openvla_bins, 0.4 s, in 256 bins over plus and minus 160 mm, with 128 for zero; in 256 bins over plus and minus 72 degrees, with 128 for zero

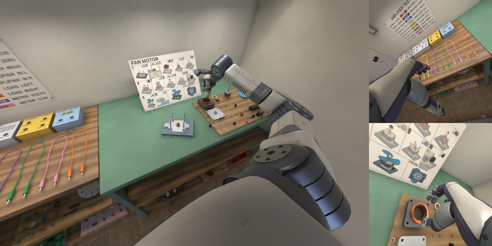R 134 -187 747, 1 67 74, -13 -73 67, 44, tips 15 17 124, 24 76 125, 7 76 125, -10 40 66, -21 39 59. L -518 191 131, 0 69 73, 59 59 -55, 96, tips 15 12 123, 21 -106 124, 4 -106 125, -13 -107 122, -28 -104 102. Base. Camera 531, 0 -69 -73

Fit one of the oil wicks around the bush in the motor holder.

176 107 183 127 154 158 116 128 128 128 128 128 128 128 128 128 128 128 128 128 128 128 128 128 128 128 128 128 255 128 128 128 128 128 128 128 128 128 128 128 128 128 128 128 128 128 128
